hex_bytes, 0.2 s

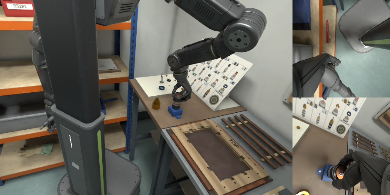R 202 475 750, -29 96 3, 95 30 -8, 38, tips 13 14 104, 20 64 105, 5 64 105, -9 36 47, -18 35 43. L -480 750 744, -36 58 -73, -12 -81 -58, 81, tips 13 10 103, 18 -89 104, 3 -90 105, -11 -90 102, -24 -88 86. Base. Camera 1375, 5 55 83, 100 -9 0

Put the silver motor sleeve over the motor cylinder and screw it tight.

7FA80180080287A99EB7E800800800800800800800800800800800800800800800800800800800800800000800800800800800800800800800800800800800800800800800800
